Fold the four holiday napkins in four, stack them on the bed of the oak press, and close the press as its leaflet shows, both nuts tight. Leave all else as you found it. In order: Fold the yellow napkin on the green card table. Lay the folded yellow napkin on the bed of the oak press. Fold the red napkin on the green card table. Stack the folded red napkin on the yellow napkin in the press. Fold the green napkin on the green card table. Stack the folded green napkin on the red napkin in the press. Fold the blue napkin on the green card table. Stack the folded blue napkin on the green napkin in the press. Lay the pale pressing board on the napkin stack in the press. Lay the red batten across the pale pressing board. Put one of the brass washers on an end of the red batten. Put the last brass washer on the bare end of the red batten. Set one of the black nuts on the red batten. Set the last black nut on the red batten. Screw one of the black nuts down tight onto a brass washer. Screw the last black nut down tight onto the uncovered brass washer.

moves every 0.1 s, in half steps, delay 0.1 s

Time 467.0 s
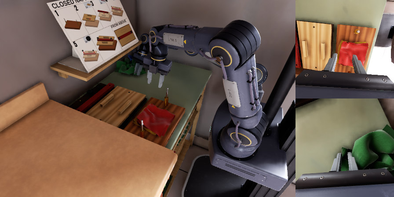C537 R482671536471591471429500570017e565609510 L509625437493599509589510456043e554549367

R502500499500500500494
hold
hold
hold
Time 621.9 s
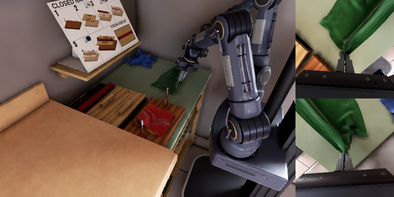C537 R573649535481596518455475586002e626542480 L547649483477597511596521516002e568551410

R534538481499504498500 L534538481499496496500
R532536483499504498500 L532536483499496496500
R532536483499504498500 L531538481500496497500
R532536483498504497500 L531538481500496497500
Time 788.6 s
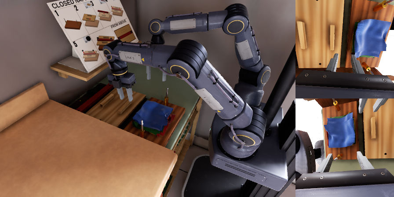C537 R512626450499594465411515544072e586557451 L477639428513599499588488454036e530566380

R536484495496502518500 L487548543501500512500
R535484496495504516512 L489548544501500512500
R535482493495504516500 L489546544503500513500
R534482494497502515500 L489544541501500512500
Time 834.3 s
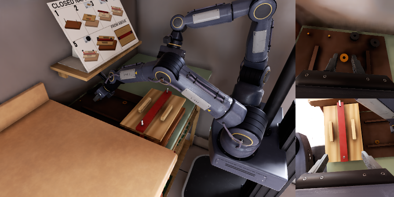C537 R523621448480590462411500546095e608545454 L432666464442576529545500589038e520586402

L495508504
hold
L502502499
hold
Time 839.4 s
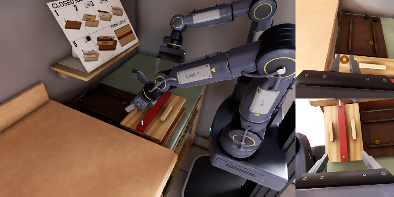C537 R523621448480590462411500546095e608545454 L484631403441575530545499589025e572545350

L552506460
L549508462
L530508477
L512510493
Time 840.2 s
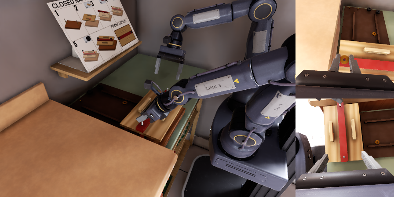C537 R523621448480590462411500546095e607545454 L494636394442576530545500589025e584546345

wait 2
L503498500
L503500500
hold
L504500499
L504502499
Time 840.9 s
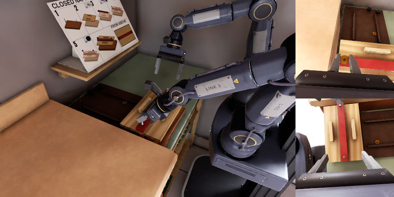C537 R523621448480590462411500546095e607545454 L494636394441575530545500589025e584546345

L503504500
L503504500
L503504500
L503504500
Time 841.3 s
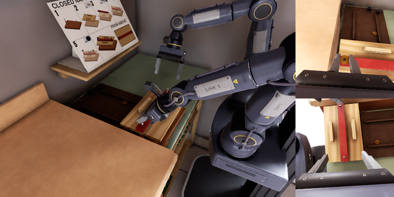C537 R523621448480590462411500546095e607545454 L494637394441575530545499590025e583546345

hold
L503500500
hold
hold
hold
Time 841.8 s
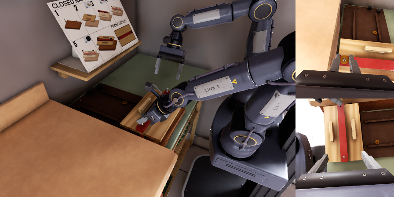C537 R523621448480590462411500546095e608545454 L494638394441575530545500589025e583546346

L501504502
L501510502
L503514500
L503512500
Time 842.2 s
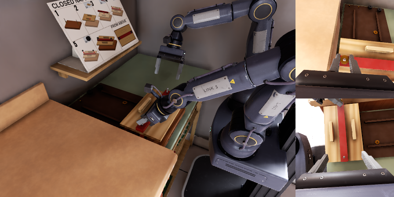C537 R523621448480590462411500546095e607545454 L494640394442576530545499590025e581545346

L503512500
L503512500
L503510500
L503506500
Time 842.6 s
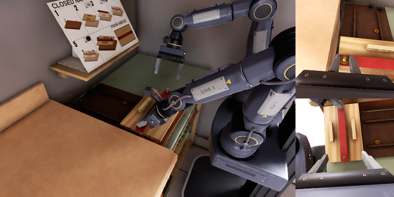C537 R523621448480590462411500546095e608545454 L494642394441575530545499589025e579545347

L503504500
L503504500
hold
hold
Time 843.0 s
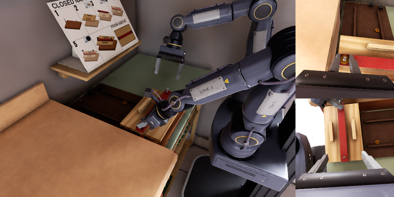C537 R523621448480590462411500546095e608545454 L494644394442576530545499589025e578545348

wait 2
L500498500
L500498500498500501510
L503498500498500501504
L503498500500500500518
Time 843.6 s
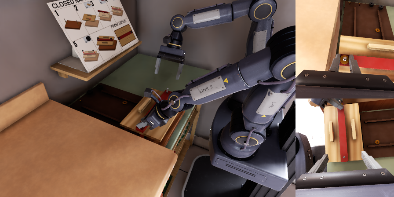C537 R523621448480590462411500546095e608545454 L494644394441576529545500589025e578545348

hold
hold
hold
hold
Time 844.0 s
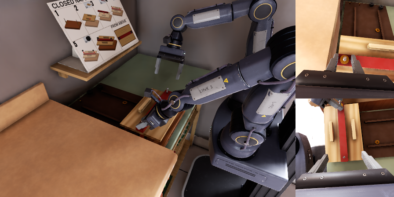C537 R523621448480590462411500546095e608545454 L494644394441576529545500589042e578545348

hold
L503486500
L504468499
L506452498
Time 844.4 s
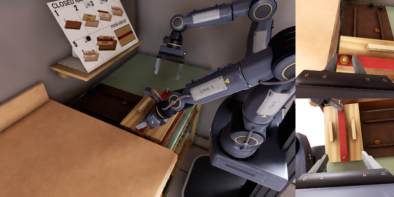C537 R523621448480590462411500546095e608545454 L494642394441576529545500589043e578545348

L507448499
L507460499
hold
L503494500
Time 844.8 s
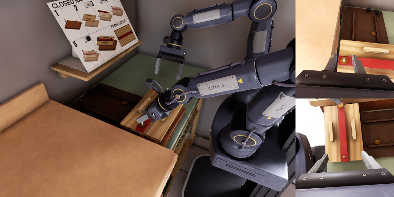C537 R523621448480590462411500546095e608545454 L495633393441576529545500589043e586546344

hold
hold
R469518506506502501488e465516481
R436536512511502501477e434532470
R419548512512502503500e421540473
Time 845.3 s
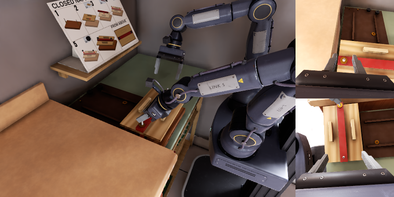C537 R520622449480591463411499546095e605546453 L495633393441576529545500589043e587546344

R420546514512502503472e426542479
R420546514514502505500e424548480
R421546513512502503493
R429550512510502503500
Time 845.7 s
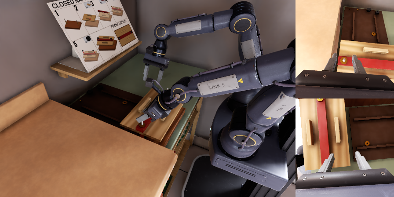C537 R503632451478594472412493547060e588556448 L495633393442576529545500589043e587546344

R436556512507502499493 L501498502
R442558510506500498500
R442558510506500498494
R442558510506500501500
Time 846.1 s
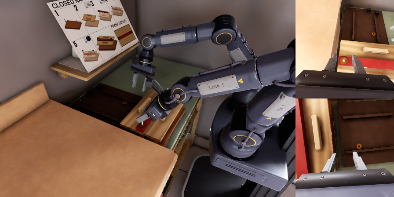C537 R488644453479595478412491547046e574568447 L495633393441576529545500589043e587546344

R443556508504502499500e445574507
R458544507502500496500e453568511
R471536508498500494500 L503498500
R479528509498500494500
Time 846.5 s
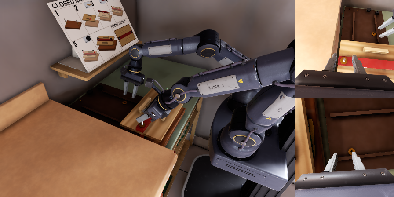C537 R476656455482596481412492547040e562583449 L495633393442576529545500589043e587546344

R481528507497500492500
R479528506497498492500
R482526506498498494500
R489516506498500497500
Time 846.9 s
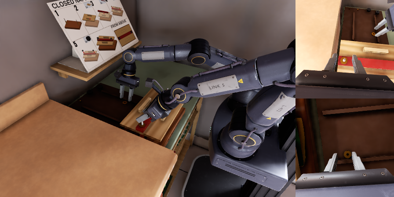C537 R472662456487597479411498546040e556594455 L495633393441576529545500589043e587546344

hold
hold
hold
hold
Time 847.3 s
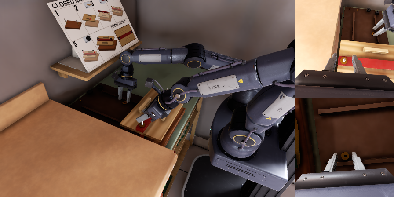C537 R470665457489597478411500546040e554599458 L495633393441576529545500589043e587546344

hold
hold
R504498502
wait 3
R501510502500500500494
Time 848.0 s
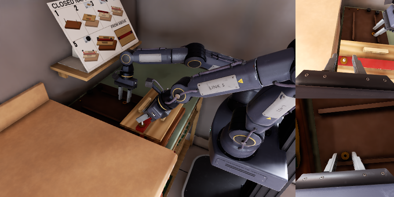C537 R470665457489597478411500546040e554598458 L495633393442576529545500589043e587546344

R501520502
R502520503
R503512500
R503506500
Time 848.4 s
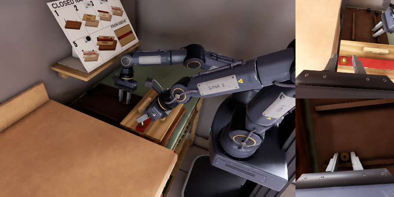C537 R470668457489597478411500546034e553600458 L495633393442576529545500589043e587546344

R503504500
R503502500
hold
hold
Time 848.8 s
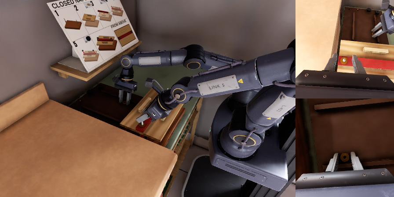C537 R470669457489597478411500546034e553600458 L495633393442576529545500589043e587546344

R503498500500500500496
hold
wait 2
R501498502500500500496
hold
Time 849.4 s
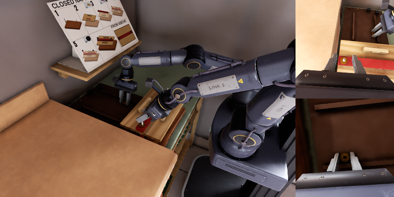C537 R470669457489597478411500546030e553601458 L495633393442576529545500589043e587546344

R503498500500500500496
hold
R503498500501500502490
R503498500501500502490
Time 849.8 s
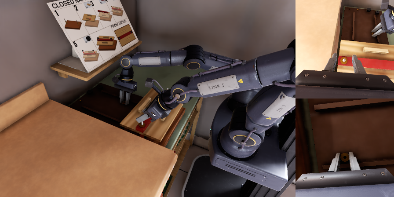C537 R470669457489597478411500546024e553601458 L495633393442576529545500589043e587546344

R503498500500500500490
hold
hold
hold
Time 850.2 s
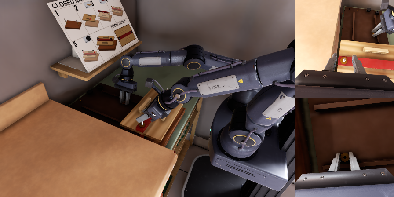C537 R470669457489597479411500546023e553601458 L495633393442576529545500589043e587546344

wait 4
R503480500
R506462498
R516450495501500504500
R531452494502500506500
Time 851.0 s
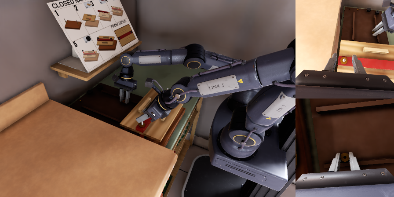C537 R470666457489597479411500546023e554599458 L495633393442576529545500589043e587546344

R537450492503500508500
R538452493504500505500e537438466
R545446496e540442469
R552440495
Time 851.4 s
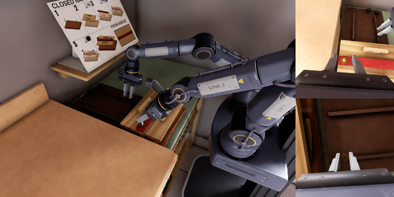C537 R476656455484597480412495546023e561584451 L495633393442576529545500589043e587546344

R558438496499500498500
R558438496
R558440496
R558444496500500497500
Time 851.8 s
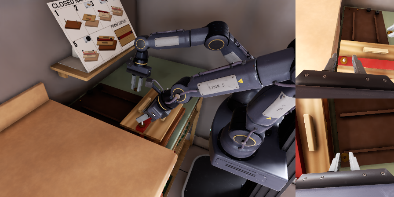C537 R488643454484597480412495547023e571571448 L495633393442576529545500589043e587546344

R567460491499500496500
R574480488e556458484
R579490487498498497500e558460483
R579490487e559462488
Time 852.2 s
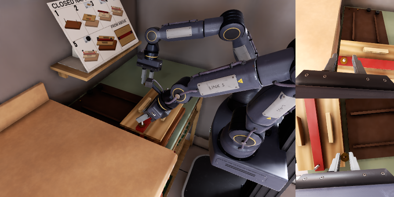C537 R501635452486597480412497547023e583560445 L495633393442576529545500589043e587546344

R580490489499500496500e561464493
R577492488499500496500e559468498
R558496490e544476499
R539500492e529486498
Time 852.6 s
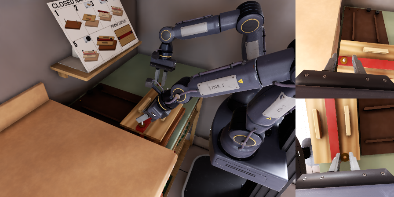C537 R517634450488597479411500546023e596552444 L495633393442576529545500589043e587546344

R529504495e522492498
R528504496e519492498
R519504498
R507508499
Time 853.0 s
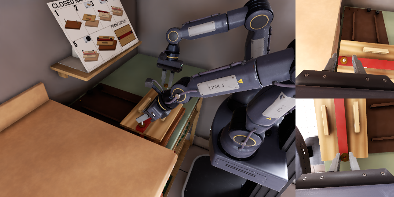C537 R524634448489597478411500546023e602550443 L495633393442576529545500589043e587546344

R503512500
R501510502
R501506502
hold
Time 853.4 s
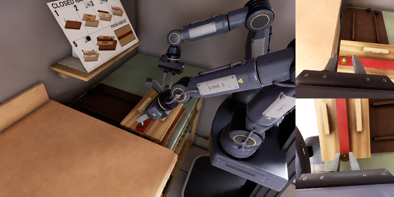C537 R525637448489597478411500546023e601550443 L495633393442576529545500589043e587546344

hold
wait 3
R504500502
hold
R504502502
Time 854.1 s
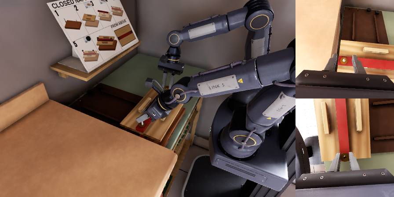C537 R525637448489597478411500546023e601550443 L495633393442576529545500589043e587546344

R503504500
R503506500
R503504500
R503506500
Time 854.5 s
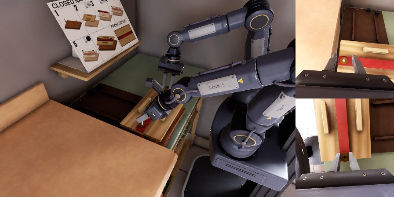C537 R525638448489597478411500546023e601550443 L495633393441576529545500589043e587546344

R503504500
hold
hold
hold
R503504500
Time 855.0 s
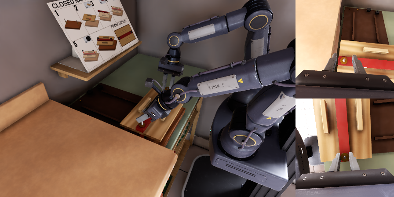C537 R525639448489597478411500546023e601550443 L495633393442576529545500589043e587546344

R503510500
R502514499
R502514499
R502514499
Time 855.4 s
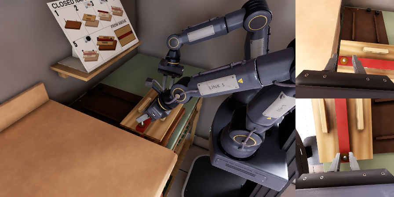C537 R525641448489597479411500546023e600551443 L495633393442576529545500589043e587546344

R502512499
R502508499
R503506500
R503506500
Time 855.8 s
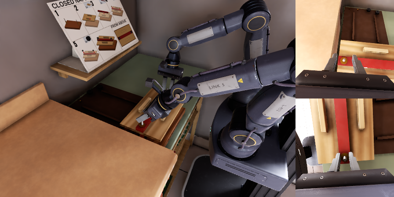C537 R525644448489597479411500546023e599551443 L495633393442576529545500589043e587546344

R503506500
hold
R502500499
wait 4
R502500499500500500510
R502500499500500500506
hold
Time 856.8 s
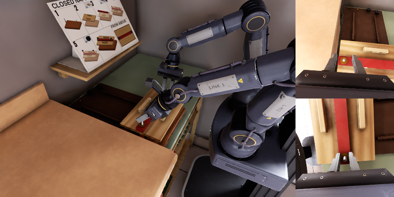C537 R525645448489597479411500546023e598551443 L495633393442576529545500589043e587546344

hold
hold
hold
R504498502498500501515
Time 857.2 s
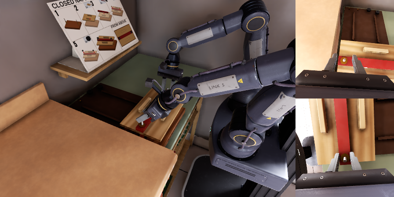C537 R525645448489597478411500546029e598551443 L495633393442576529545500589043e587546344

hold
hold
hold
hold
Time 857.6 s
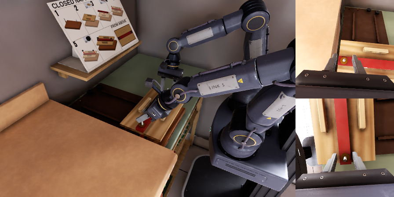C537 R525645448489597478411500546044e598551443 L495633393442576529545500589043e587546344

hold
R503486500
R502464503e515496496
R504448505
R505444504
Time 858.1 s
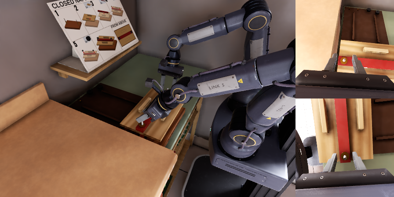C537 R525640449489597478411500546044e600551443 L495633393442576529545500589043e587546344

R505454504
hold
hold
R503500500
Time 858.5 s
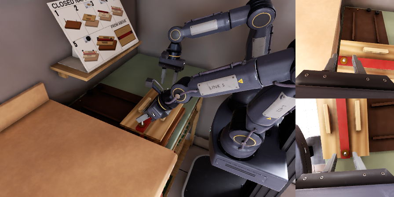C537 R525633449489597478411500546044e603549445 L495633393442576529545500589043e587546344

hold
R512494516 L491496512501500502500
R527484542497500502500 L470490533501500504500
R539478563495500504500e533478540 L455486550501500504504
R544476570495500504500e536478543 L452486555502498506500
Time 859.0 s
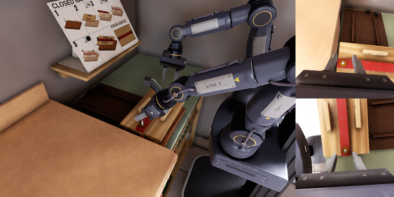C537 R528632453488597477411500546044e605547447 L492633396441575530545500589043e583546345

R542480564495500504500e532482541 L455490563
R535490551496500501500e523490536 L462496575501500504500
R529496544496500501500e516494531 L466502587501500504500
R525498542 L467504588504500505500
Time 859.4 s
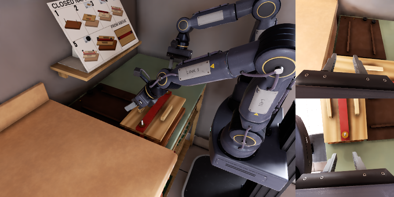C537 R535628466486595473411500546044e612544456 L482631410438573530544500590047e570546352

R526498540498500501500 L467502591
R526498540497500502500 L467502588502500503500
R526498540 L467502588501500504500
R526500540497500502500 L467504588501500504500
